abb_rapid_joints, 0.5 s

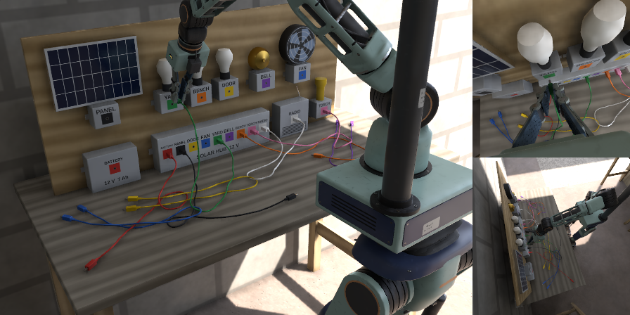R joints -62 40 -56 95 38 35 -4, 640 198 256, 50 -1 -87, -2 -100 0, 11. Torso joints 405. Base. Camera -566 803 684, 75 -50 -43, -56 -83 -3
MoveAbsJ [-61.8,40.0,-55.9,95.1,38.3,34.9,-4.2], vmax, fine, tool0;
g_MoveTo 10.7;
Set_torso [405.2];
Set_base [0.0,0.0,0.0];

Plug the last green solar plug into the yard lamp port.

MoveAbsJ [-59.1,41.5,-52.8,94.8,40.1,32.6,-5.6], vmax, fine, tool0;
g_MoveTo 0.0;
Set_base [0.1,0.0,0.0];
